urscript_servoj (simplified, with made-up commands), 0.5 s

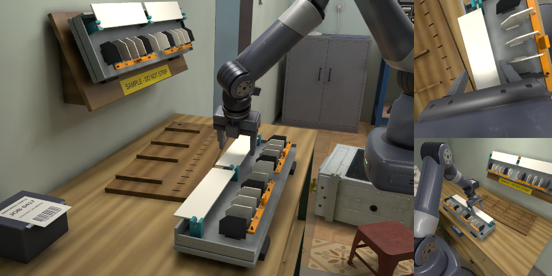R joints -28 51 82 -28 59 136, 504 139 84, 6 -43 -90, -100 0 -7, 74. Torso joints 530. Base. Camera 265 1096 467, 30 -89 -34, -94 -33 2
servoj([-0.4966, 0.8891, 1.4344, -0.4859, 1.0379, 2.3798])
rq_move(84)
set_torso([0.530])
set_base([0.000, 0.000, 0.0000])

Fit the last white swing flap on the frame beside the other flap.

servoj([-0.5369, 0.6249, 1.5134, -0.4356, 1.2191, 2.3208])
set_base([0.000, 0.000, -0.0001])
